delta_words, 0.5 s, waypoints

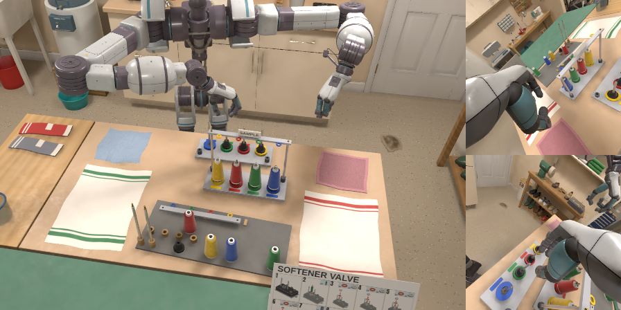R -22 1129 1437, 0 100 2, 99 -1 10, 35, tips 22 30 153, 33 85 155, 9 85 155. L 369 1037 1316, 0 100 0, 54 0 84, 15, tips 24 -33 134, 26 -82 136, 8 -55 93. Base. Camera 1372, 1 69 72, 100 -1 0

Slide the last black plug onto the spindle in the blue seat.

R left 43 up 67 near 60 cw 22 open 1t500500500i500500500m500500500 L left 1 tipaway 0t500500500i500500500m500500500 B500500500
